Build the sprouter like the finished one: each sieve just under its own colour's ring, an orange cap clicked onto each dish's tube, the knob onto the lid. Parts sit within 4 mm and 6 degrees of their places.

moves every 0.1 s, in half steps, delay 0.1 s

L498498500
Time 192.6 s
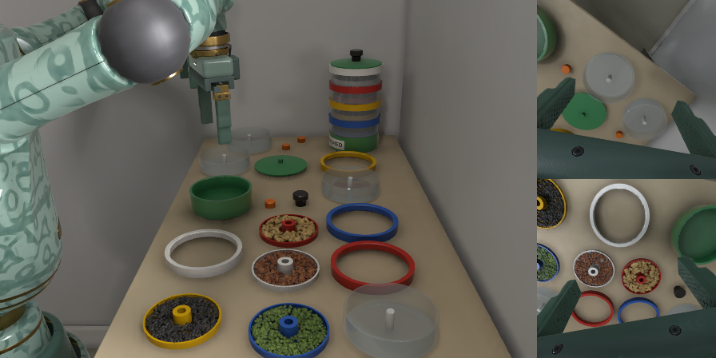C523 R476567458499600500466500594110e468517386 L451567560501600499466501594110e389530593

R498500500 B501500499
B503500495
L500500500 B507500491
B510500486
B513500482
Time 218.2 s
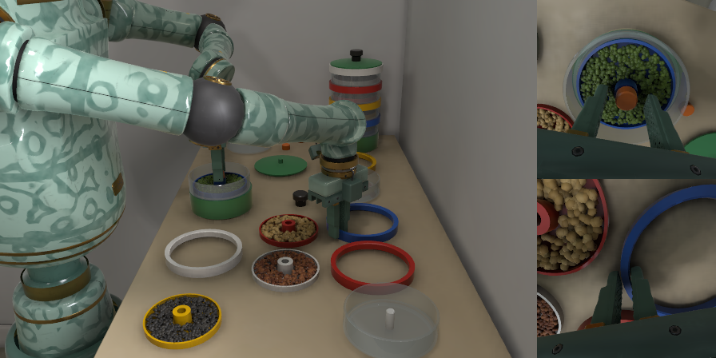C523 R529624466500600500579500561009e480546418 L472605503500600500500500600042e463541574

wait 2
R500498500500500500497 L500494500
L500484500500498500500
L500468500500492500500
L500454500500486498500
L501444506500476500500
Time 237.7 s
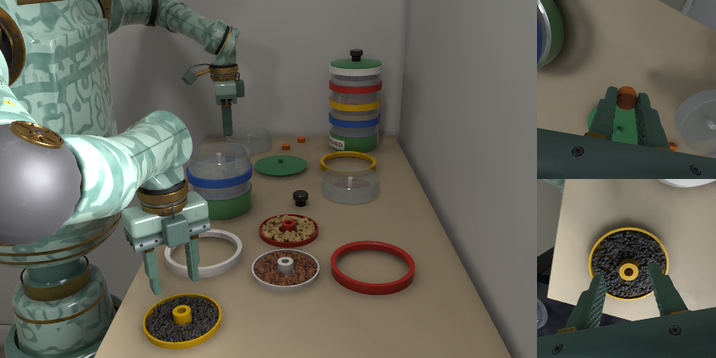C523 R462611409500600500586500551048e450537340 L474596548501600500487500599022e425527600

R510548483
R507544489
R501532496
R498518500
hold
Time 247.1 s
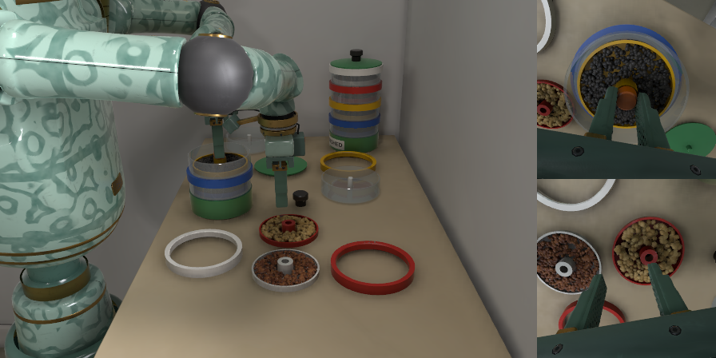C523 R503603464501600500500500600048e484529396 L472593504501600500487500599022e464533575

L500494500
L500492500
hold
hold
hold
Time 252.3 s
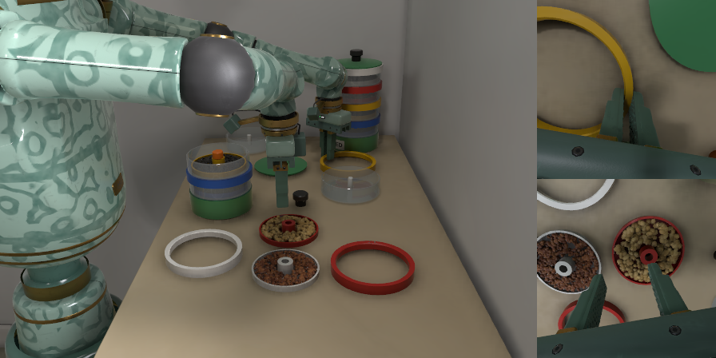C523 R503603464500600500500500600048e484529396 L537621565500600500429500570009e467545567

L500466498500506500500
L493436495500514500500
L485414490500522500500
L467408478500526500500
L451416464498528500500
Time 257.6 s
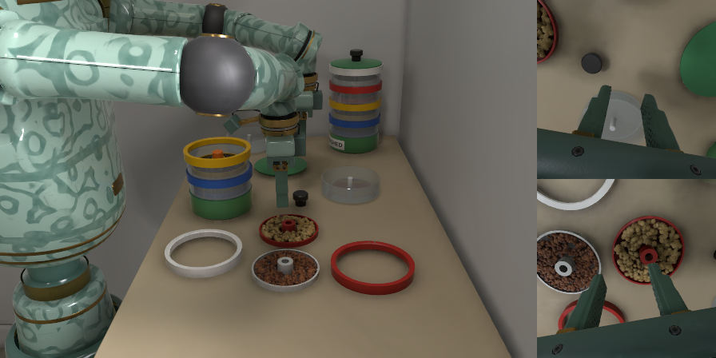C523 R503603464501600500500500600048e484529396 L521597516499600500503500600035e471537564

L588542495
L566532496502498498500
L542522499502498498500
L520510502
hold
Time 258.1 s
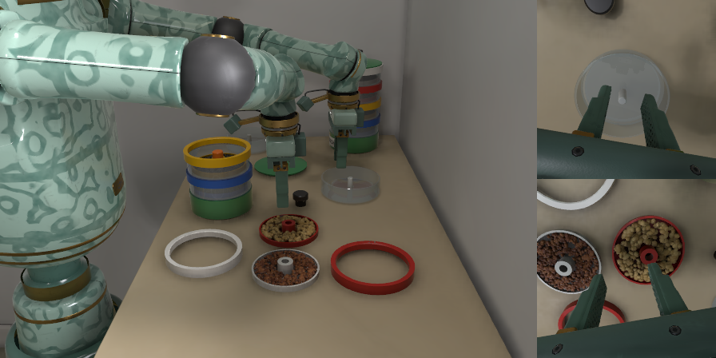C523 R503603464501600500500500600048e484529396 L539605515498600500500500600035e477541551

hold
hold
hold
L508512499
L516528498
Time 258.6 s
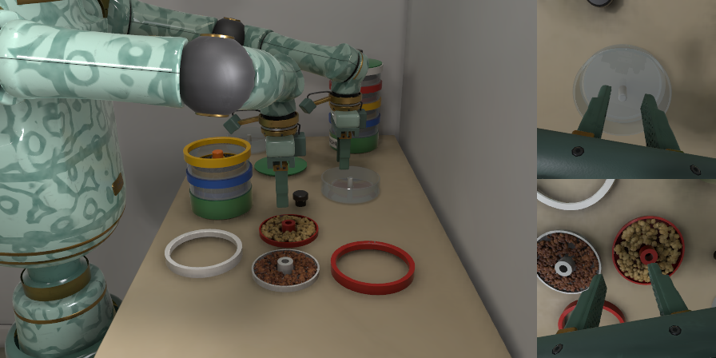C523 R503603464501600500500500600048e484529396 L540606515500600500500500600035e477542549

L520544498
L520550500
L512546501
L504536500
L500520500500500498500
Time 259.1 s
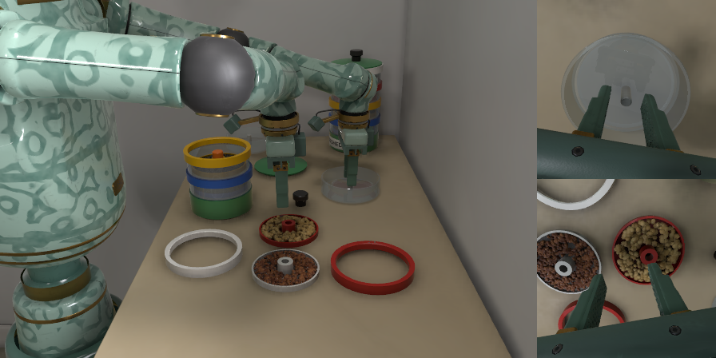C523 R503603464500600500500500600048e484529396 L544617515499600500500500600035e479546540

hold
hold
L500498500500500500473
hold
hold
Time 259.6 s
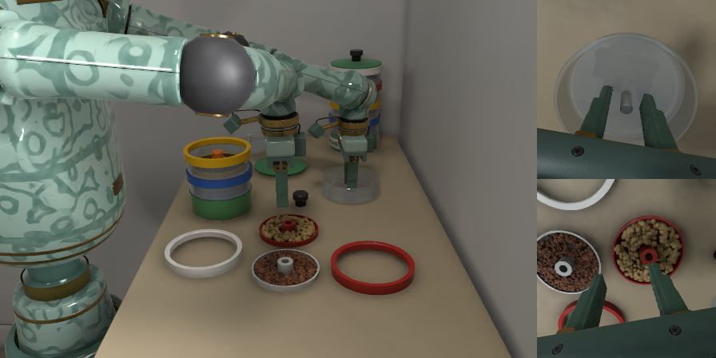C523 R503603464501600500500500600048e484529396 L544619515500600500500500600011e478547539

hold
L498496498
L496484500
L492466501
L470446506500502500500
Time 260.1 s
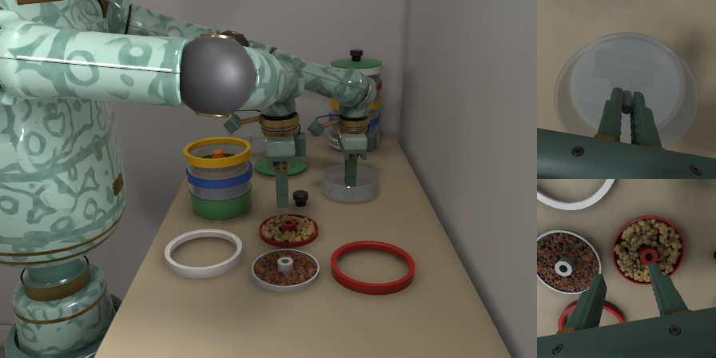C523 R503603464500600500500500600048e484529396 L544616515500600500499500600011e478546542

L445434511500504500500
L426428517500504500500
L418430518498504500500
L414434519498506500500
L414434519
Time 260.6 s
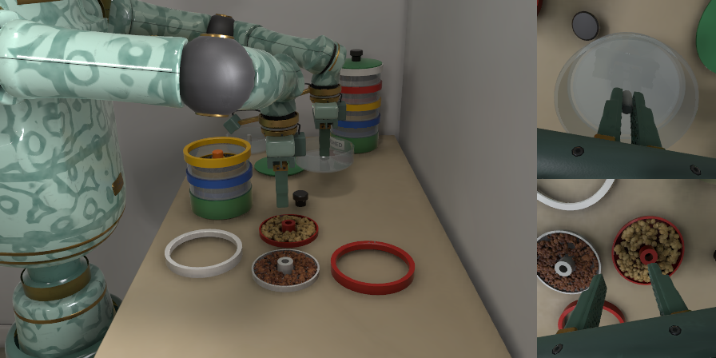C523 R503603464500600500500500600048e484529396 L525598519501600500504500600011e470538566

L414434519500504502500
L414434519500506504500
L414436519
L411438517500504502500
L406450520500504502500
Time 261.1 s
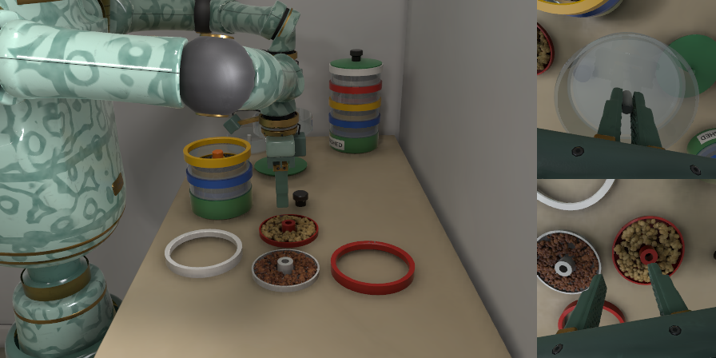C523 R503603464500600500500500600048e484529396 L502582524501600500508500600011e458528582

L402466520500506502500
L400488520
L404506520500504502500
L427512515
L453512510498502502500
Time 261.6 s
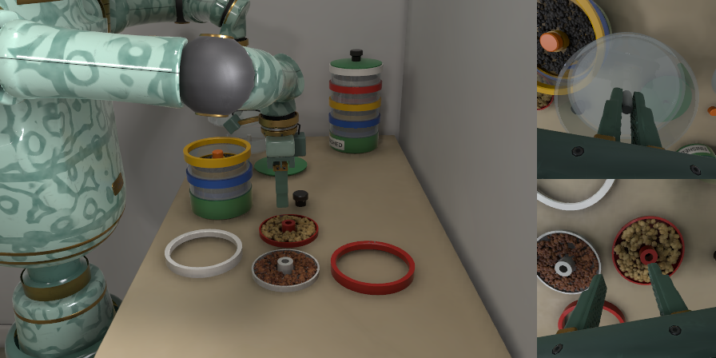C523 R503603464500600500500500600048e484529396 L478579529501600500512500599011e443525593

L478506503
L492502501
hold
hold
L498498486
L496498468
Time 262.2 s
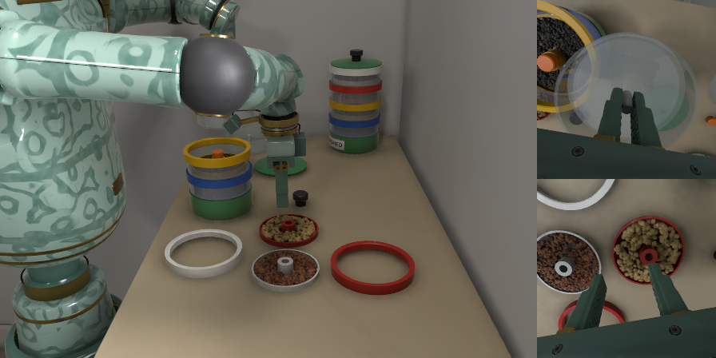C523 R503603464501600500500500600048e484529396 L475580530500600499512501599011e441525594

L491498441
L488500417
L486500407
R498500500 L487502409
R497504506 L489510431
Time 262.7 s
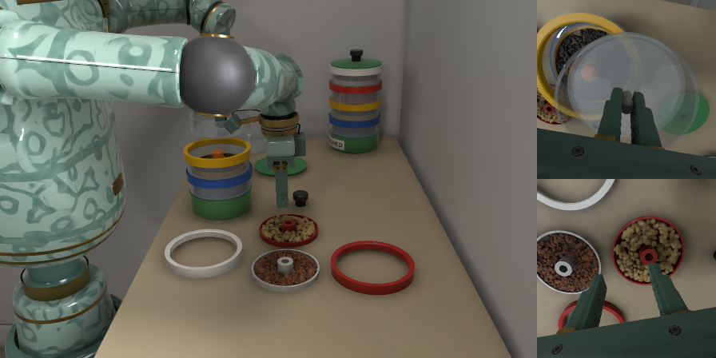C523 R503603464500600500500500600048e484529396 L472581511500600500512500599011e461526580

R496510517 L493518457
R495518529e499522528 L496522480
R494524537 L498520496
R494522531500500500500 L500516502
R495514521 L500512502
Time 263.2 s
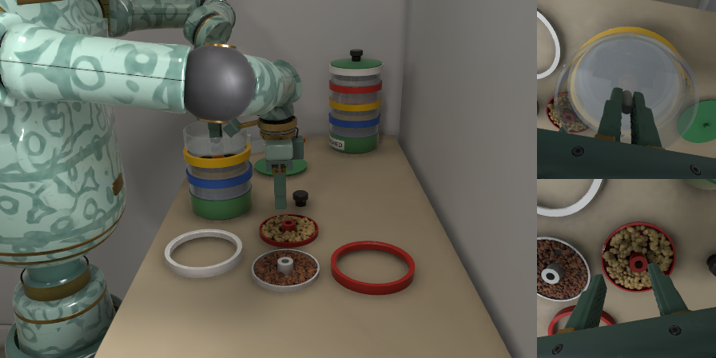C523 R502607471500600500500500600048e484534403 L471586503500600500512500599011e465529575

R497506510500500500500
L500502500500500500531
hold
hold
L498500500
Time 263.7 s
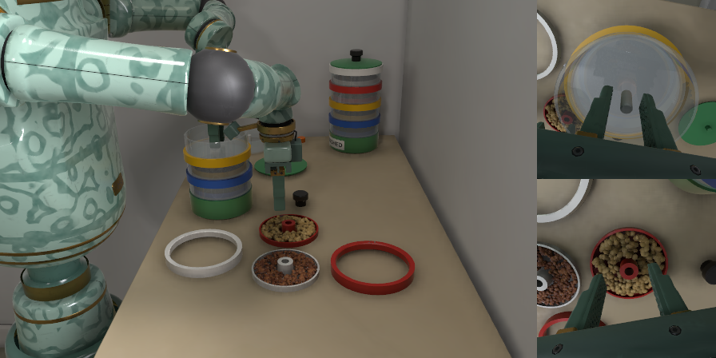C523 R502609473500600500500500600048e484534405 L472587503500600500512500599042e465530575

hold
L500492500
L500482500
L500460500
L500438504
L508420519500498500500
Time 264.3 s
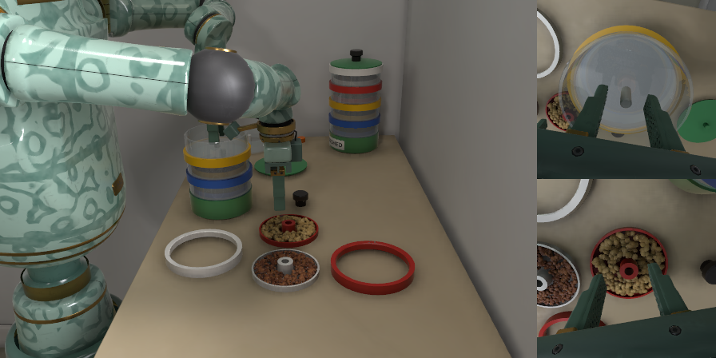C523 R502608473500600500500500600048e484534405 L472581503500600500512500599042e465524575

L517418542
L529452571500496500500
L540494592
L543524600502496502500
L543536600502496502500
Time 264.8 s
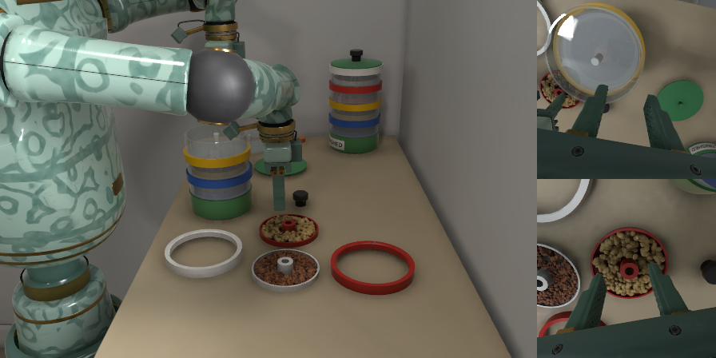C523 R502608473500600500500500600048e484534405 L479569520500600499509501600042e451519588

L543542600502496500500
L543542600
L543542600502496500500
L543542600
L543542600502496500500
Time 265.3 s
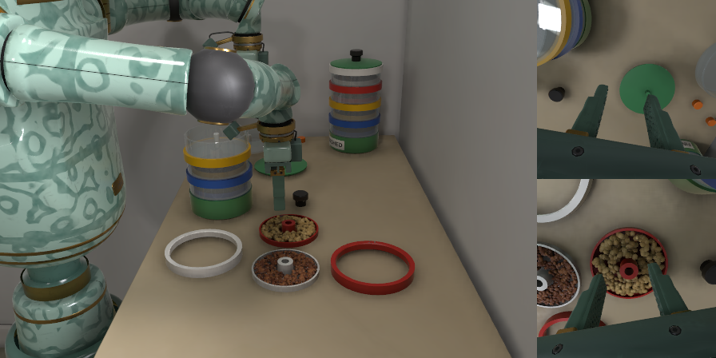C523 R502608473500600500500500600048e484534404 L490580546499600499506501600042e437525595

L543542600502496498500
L541544600502496498500
L540546598
L540552594502496500500
L539560590
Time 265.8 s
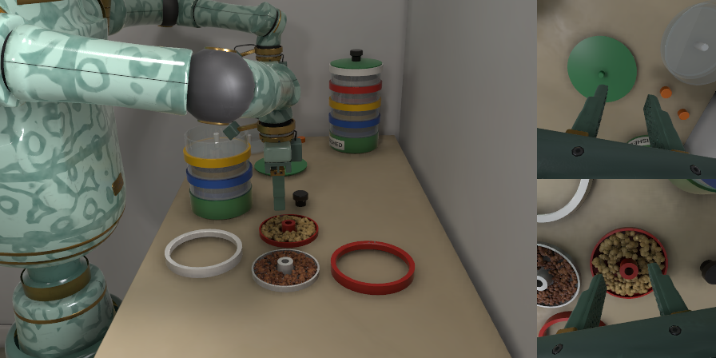C523 R502608473500600500500500600048e484534405 L502591572500600499503501600042e435529596

L534570580502496500500
L529576569
L518564548
L510544529504498498500
L504522514
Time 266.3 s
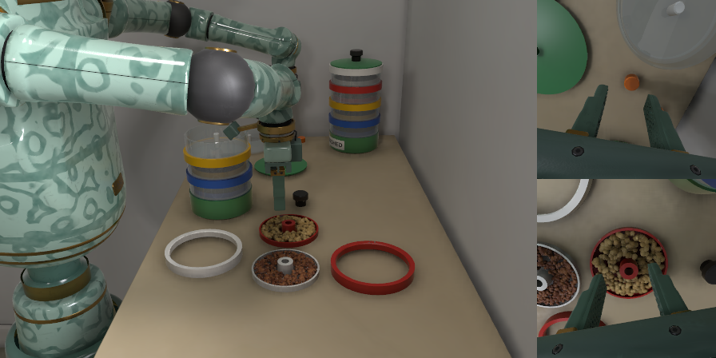C523 R502609473500600500500500600048e484534405 L509607589499600499500501600042e440534593

hold
hold
hold
R508512499 L502514498
R516526498 L502528498
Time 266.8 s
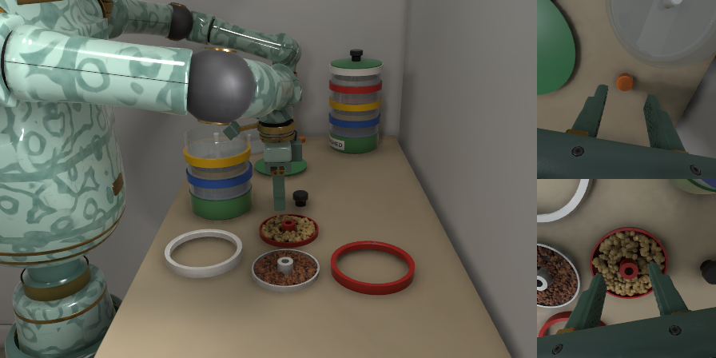C523 R502609473500600500500500600048e484534405 L510610590500600500499500600042e440535593

R520542500 L502542498
R518550500 L502546500
R510546499 L500542500
R504536500 L498532500
R500518500 L498516500
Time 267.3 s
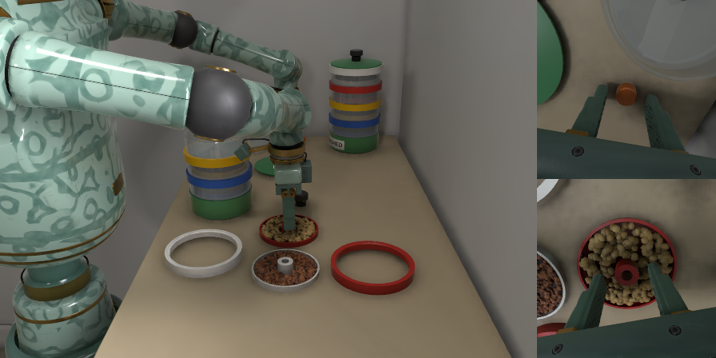C523 R506620473500600500500500600048e483540408 L511621590500600500499500600042e443540590

L500504500
hold
R500500498500500500474 L500498498500500500460
L498498498500500500460
L498500500500500500470
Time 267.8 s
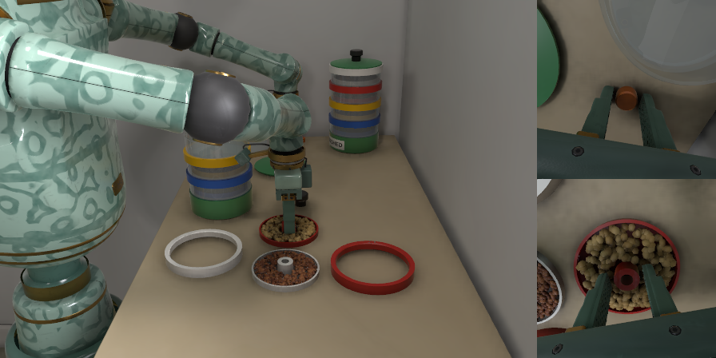C523 R506622473500600500500500600026e482542408 L511623590500600500499500600022e443541590

R500498500
R500496500
R498484500500500500495
R498466500
R500436500
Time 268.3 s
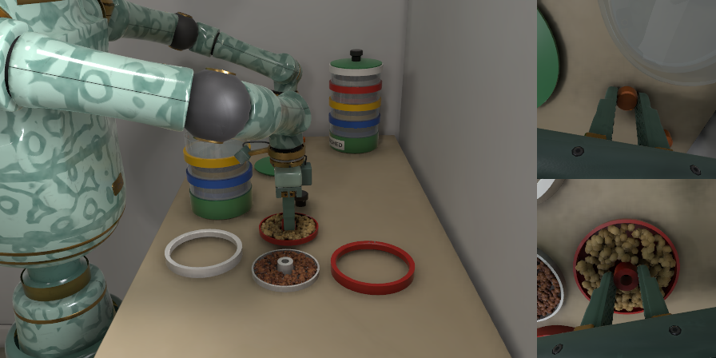C523 R506620473500600500500500600026e482541408 L511623590500600500499500600022e443541590

R498412500
R492398503
R485396506e506442487
R475398507e505446491
R463400509
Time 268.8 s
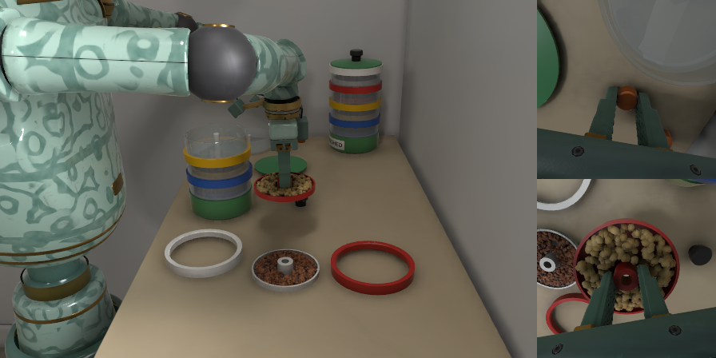C523 R503593473500600500500500600026e485525404 L511623590500600500499500600022e443541590

R451406514
R440414518
R426430521
R414448525
R408478525
